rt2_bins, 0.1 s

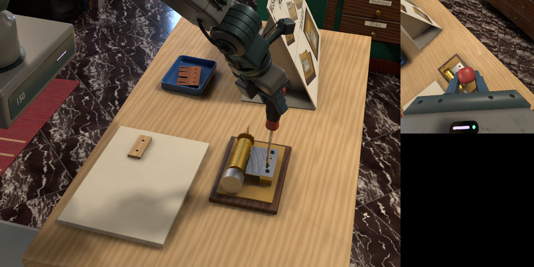R 705 -33 222, 30 43 -85, 81 -58 0, 33. Base. Camera 825 -1094 898, -20 79 -58, 96 27 4

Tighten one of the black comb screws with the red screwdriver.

0 128 128 128 128 128 128 255 128 128 128
